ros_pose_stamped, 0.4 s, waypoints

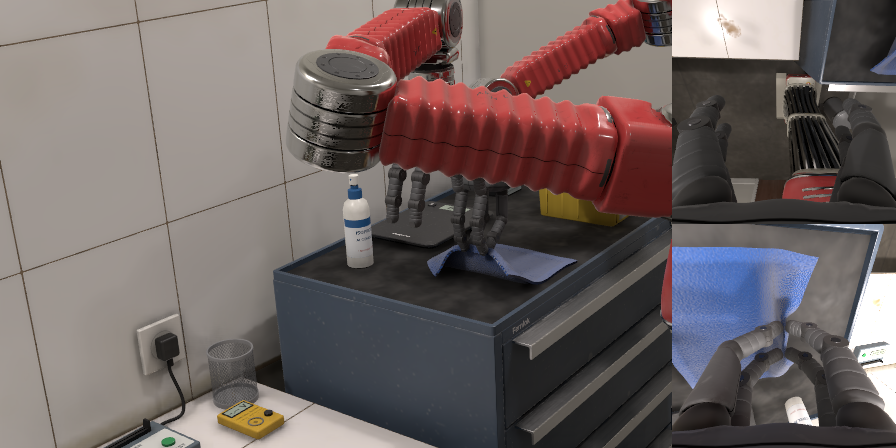R 516 -100 66, -1 26 -97, -1 97 26, 1, tips 18 -8 147, 18 9 148, -18 8 148, -18 -9 147. L 397 165 235, 0 0 -100, 0 -100 0, 126, tips 18 74 147, 18 -74 147, -18 -74 147, -18 74 147. Camera -348 1178 629, 64 -70 -32, -75 -65 -8
right_pose: {position: {x: 0.5159, y: -0.0996, z: 0.0662}, orientation: {x: 0.008, y: -0.992, z: -0.129, w: 0.003}}
right_gripper: {position: 0.0006}
right_thumb: {thumb_x: 0.0185, thumb_y: -0.0076, thumb_z: 0.1467}
right_index: {index_x: 0.0184, index_y: 0.0090, index_z: 0.1479}
right_middle: {middle_x: -0.0184, middle_y: 0.0075, middle_z: 0.1478}
right_ring: {ring_x: -0.0184, ring_y: -0.0086, ring_z: 0.1465}
left_pose: {position: {x: 0.3973, y: 0.1645, z: 0.2348}, orientation: {x: 1.000, y: 0.000, z: -0.001, w: 0.000}}
left_gripper: {position: 0.1261}
left_thumb: {thumb_x: 0.0184, thumb_y: 0.0740, thumb_z: 0.1466}
left_index: {index_x: 0.0184, index_y: -0.0741, index_z: 0.1465}
left_middle: {middle_x: -0.0184, middle_y: -0.0741, middle_z: 0.1465}
left_ring: {ring_x: -0.0184, ring_y: 0.0741, ring_z: 0.1465}

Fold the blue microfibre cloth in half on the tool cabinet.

right_pose: {position: {x: 0.5172, y: -0.1764, z: 0.0793}, orientation: {x: 0.007, y: -0.960, z: -0.281, w: 0.009}}
right_gripper: {position: 0.0000}
right_thumb: {thumb_x: 0.0184, thumb_y: 0.0182, thumb_z: 0.1310}
right_index: {index_x: 0.0184, index_y: -0.0300, index_z: 0.1220}
right_middle: {middle_x: -0.0184, middle_y: -0.0300, middle_z: 0.1221}
right_ring: {ring_x: -0.0184, ring_y: 0.0258, ring_z: 0.1241}
left_pose: {position: {x: 0.3979, y: 0.1649, z: 0.2344}, orientation: {x: 1.000, y: 0.000, z: 0.000, w: 0.000}}
